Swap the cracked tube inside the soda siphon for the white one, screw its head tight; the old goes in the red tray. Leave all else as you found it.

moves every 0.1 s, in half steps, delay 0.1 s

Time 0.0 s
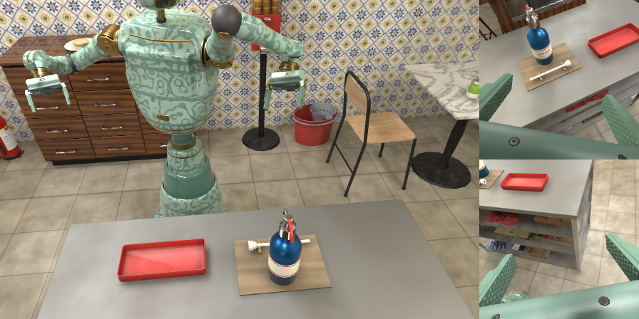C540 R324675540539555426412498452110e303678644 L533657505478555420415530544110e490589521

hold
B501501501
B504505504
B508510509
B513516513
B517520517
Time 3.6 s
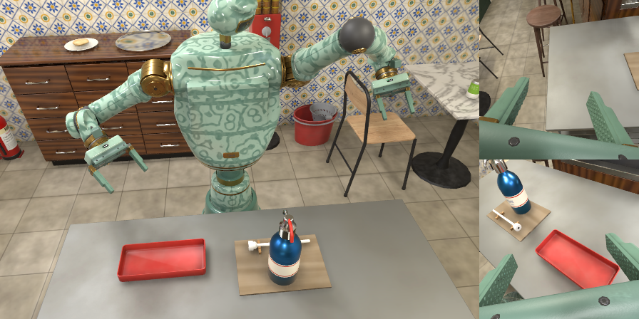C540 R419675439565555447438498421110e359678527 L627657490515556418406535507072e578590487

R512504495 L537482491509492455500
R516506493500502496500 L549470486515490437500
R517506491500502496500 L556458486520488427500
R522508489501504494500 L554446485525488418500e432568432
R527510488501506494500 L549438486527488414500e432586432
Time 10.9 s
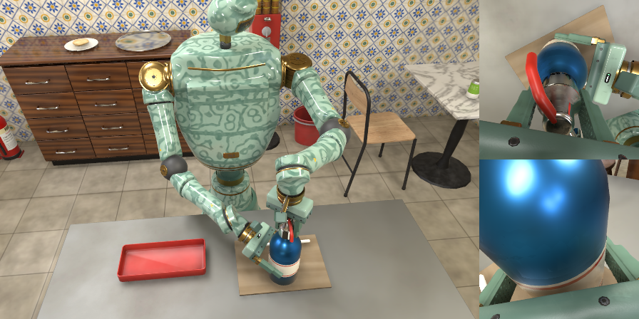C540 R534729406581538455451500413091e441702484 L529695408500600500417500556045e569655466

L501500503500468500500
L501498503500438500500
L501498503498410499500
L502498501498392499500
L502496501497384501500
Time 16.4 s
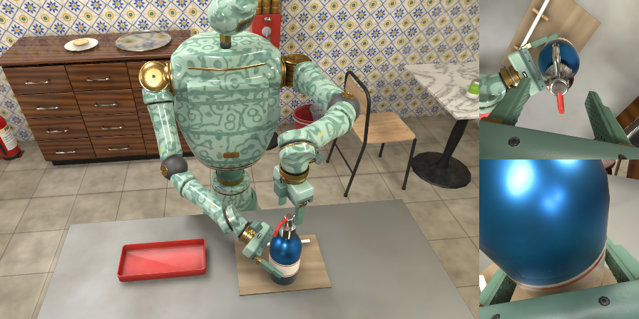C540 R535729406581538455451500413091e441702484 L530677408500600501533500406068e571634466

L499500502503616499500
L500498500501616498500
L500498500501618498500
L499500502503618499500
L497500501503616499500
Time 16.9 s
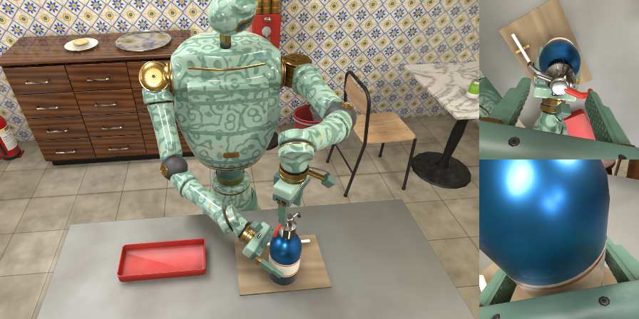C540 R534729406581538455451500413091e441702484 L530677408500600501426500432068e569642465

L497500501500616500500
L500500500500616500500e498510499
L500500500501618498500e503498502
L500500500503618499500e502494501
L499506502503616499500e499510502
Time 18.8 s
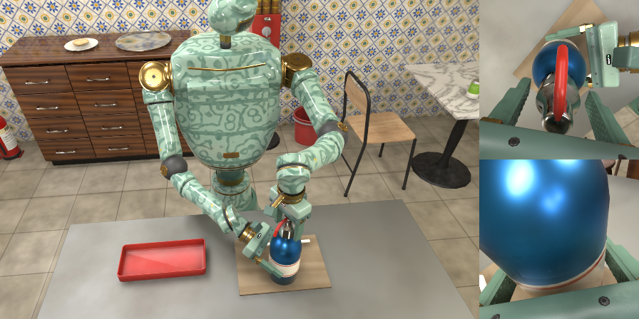C540 R534729406581538455451500413091e441702484 L530694408500600500443500582068e568658466

hold
L500498500500500500460
L500498500500500500460
L499500502500500500460
L497500501500500500490
L499500502500488500490
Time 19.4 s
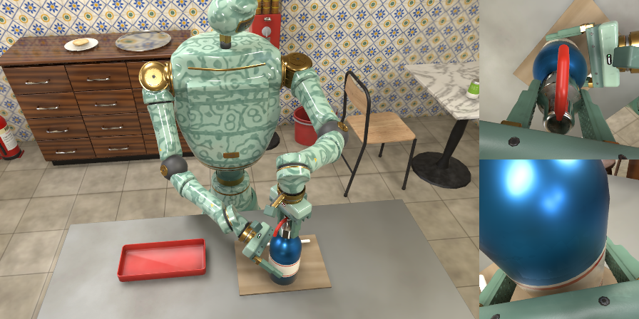C540 R534729406581538455451500413091e441702484 L530694408500600500443500582045e568658466

L499500502500466500490
L499500502499436502500
L499498502499408502500
L499498502497392501500
L500498500497386501500
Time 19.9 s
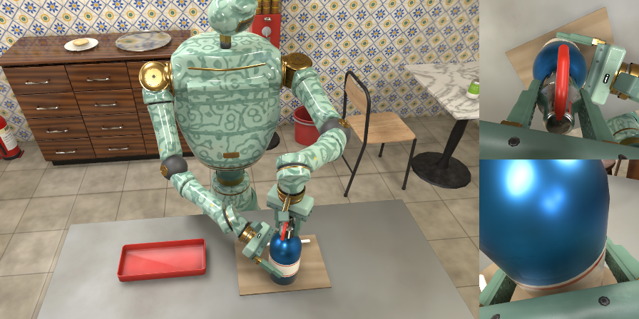C540 R534729406581538455451500413091e441702484 L530693408500600500406500534045e570654466

L500498500497384501500
L500498500497384501500
L500498500497384498500
L500498500497384498500
L503498499497384498500
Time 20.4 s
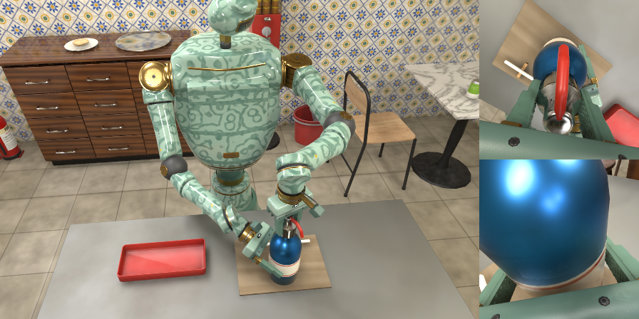C540 R534729406581538455451500413091e441702484 L529693408500600501417500444045e571649466

L502498501497386498500
L502498501497384498500
L502498501498384499500
L503498499498384499500
L503498499497384498500
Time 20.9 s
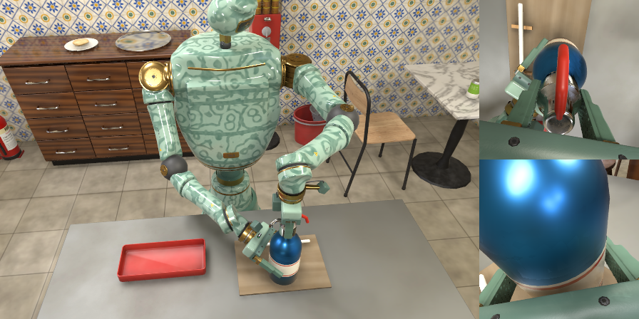C540 R535729407581538455452499412091e441702484 L529693408499600501516501401045e573642466

L502498501497384498500
L504498500497384498500
L504498500497384496500
L503498499497384496500
L503498499497384496500
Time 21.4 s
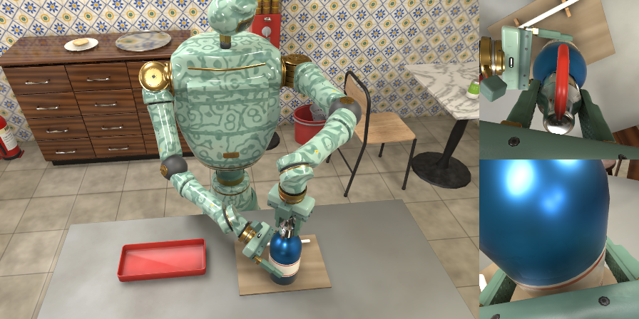C540 R535729407581538455452499412091e441702484 L529693408498600501589502454045e573637466

L503498502497384496500
L503498502497386496500
L503498502500386496500
L503498502500384496500
L503498502500384496500e489464503
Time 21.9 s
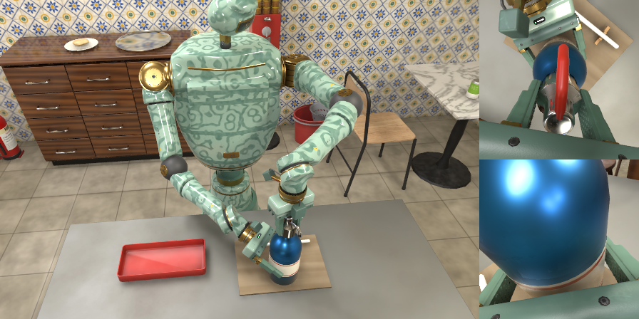C540 R534729406581538455452500412091e441702484 L529693408498600500578502562045e573630466

L503498502500398496500
L503498502500420496500
L503498504500448496500
L503498504
L503498504501494498500
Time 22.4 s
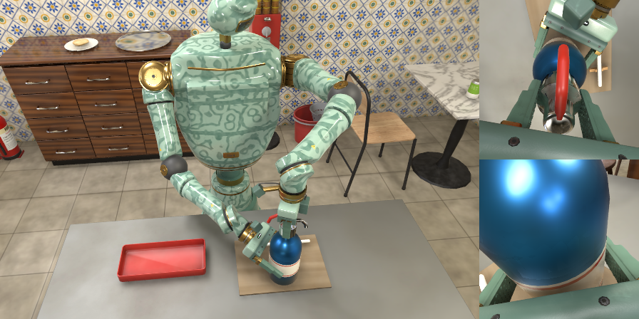C540 R535729406581538455452500412091e441702484 L529693408499600499528501596045e571625467

hold
hold
L502498501502502497523
hold
L501498503501502498500
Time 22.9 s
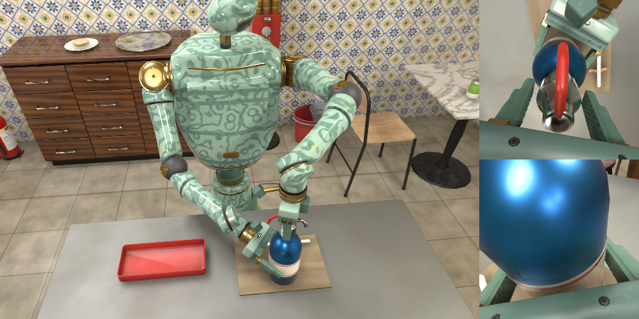C540 R534729406581538455451500413091e441702484 L530693408500600500528500596068e571625466

hold
L499486502
L497462501
L497440501500508500500
L500428500500524500500
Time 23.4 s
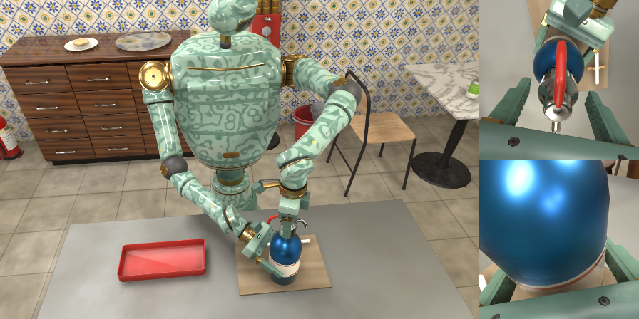C540 R534729406581538455451500413091e441702484 L529686408500600500530500595068e571622467

L500436500500552500500
L500454500501588498500
L499478502503612499500
L499492502503620499500
L497498501503622499500
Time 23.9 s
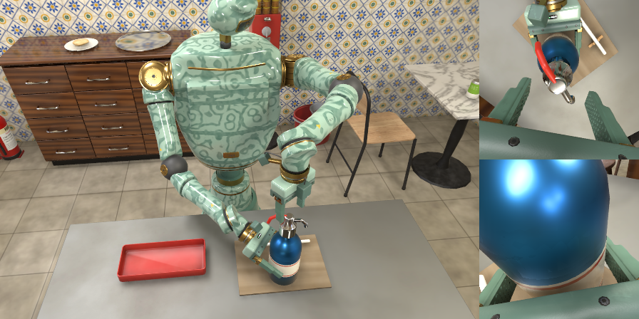C540 R534729406581538455451500413091e441702484 L530676408499600500588501547068e572622467

L497500501501622498500
L497500501501622498500
L500500500503622499500
L500500500503622499500
L499500502503622499500
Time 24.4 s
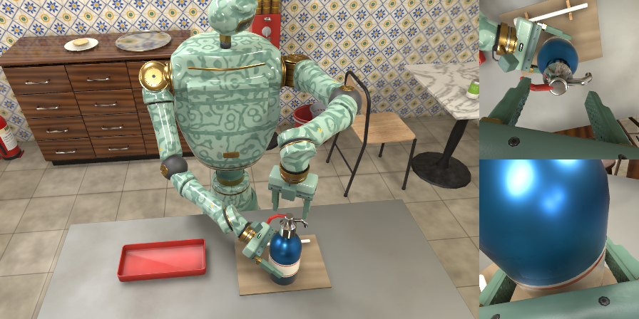C540 R534729406581538455451500413091e441702484 L530676408500600500588500452068e572629466

L499504502500622500500
L497512501500622500500
L499532502501604498500
L497558501501574498500
L499572502500540500500
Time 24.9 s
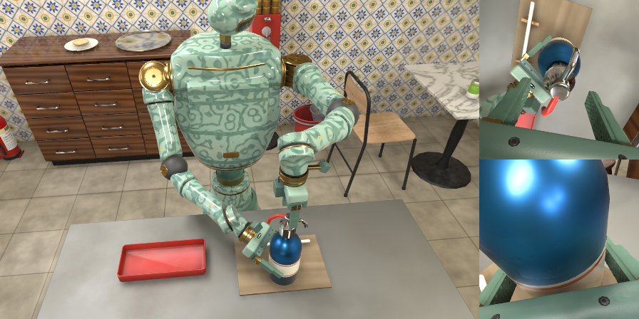C540 R534729406581538455451500413091e441702484 L529682408500600500501500400068e571641465

L500570500500516500500
L500548500
L497522501
L499504502
hold
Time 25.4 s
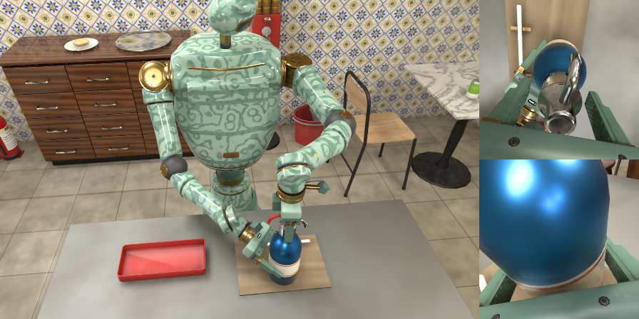C540 R534729406581538455451500413091e441702484 L529693408500600500494500400068e572648466

hold
hold
L500498500500500500460
L500498500500500500460
L499498502500500500460
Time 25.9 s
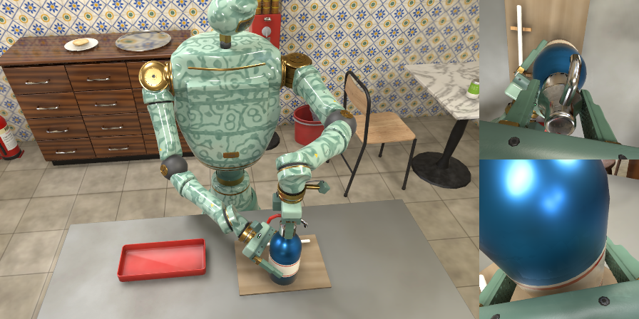C540 R534729406581538455451500413091e441702484 L530693408500600500494500400045e572648466

L499500502500500500490
L499500502500496500490
L499500502500480500490
L499500502500458500500
L499498502499426502500
L500498500497400501500
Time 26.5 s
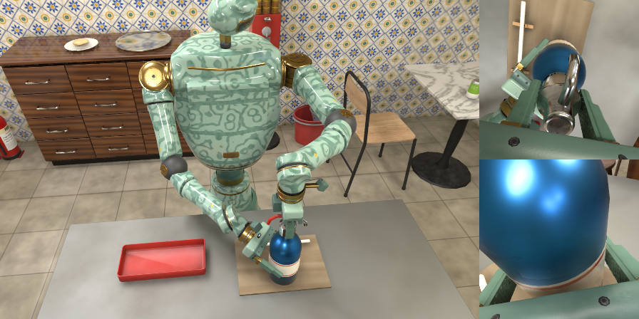C540 R534729407581538455451500413091e441702484 L529693408500600501515500401045e572646466

L500496500497388501500
L500496500497384501500
L500496500496384500500
L500496500496384500500
L503496499497384498500
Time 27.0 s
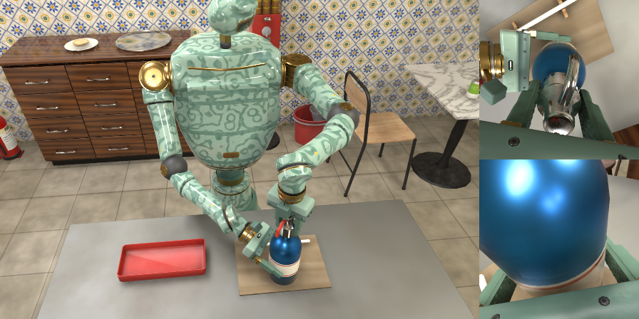C540 R534729407581538455452500413091e441702484 L529693408499600501587501451045e573641466

L503496499497384498500
L503496499497384498500
L503496499495384497500
L503496499496384495500
L504496500497384496500
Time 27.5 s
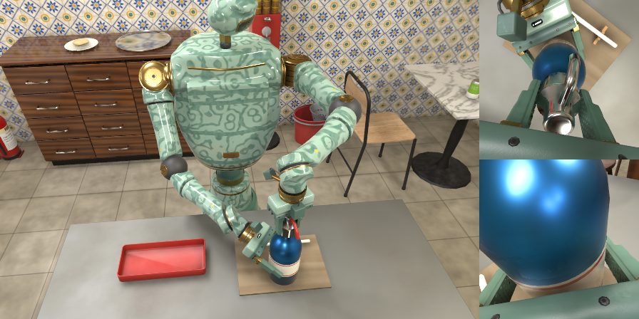C540 R534729406581538455452500412091e441702484 L529693408498600501587501550045e573635466

L504496500497386496500
L504496500497390496500
L504496500499410497500
L504496500499438497500
L503496502500468496500
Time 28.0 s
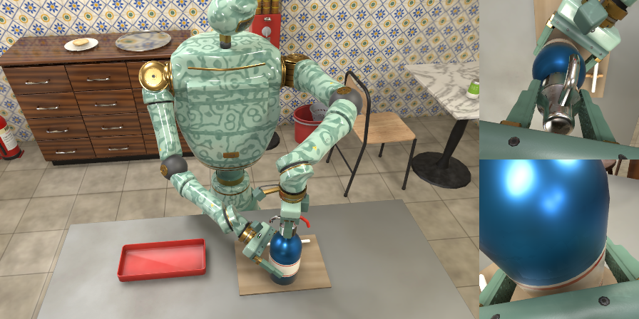C540 R535729406581538455452499412091e441702484 L529693408498600500508500600045e572629466

hold
hold
hold
L503496502500500496523
hold
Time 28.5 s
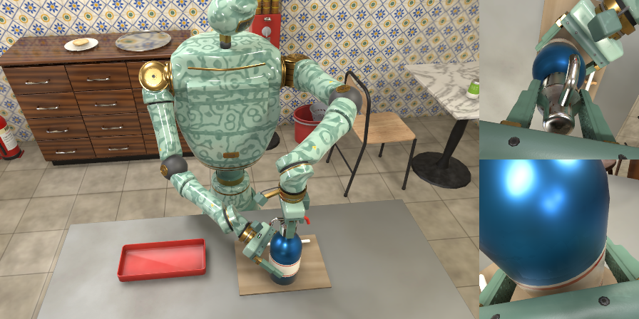C540 R535729406581538455452499412091e441702484 L529693408498600500493500600045e572628466

hold
hold
L497486501500502500500
L500462500
L500440500500508500500
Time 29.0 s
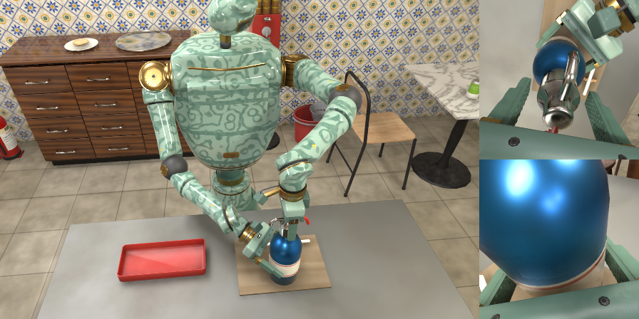C540 R535729406581538455451500413091e441702484 L530689408500600500494500600068e572626467

L499428502500522500500
L497436501500552500500
L500456500501586498500
L500478500503608499500
L499492502503616499500
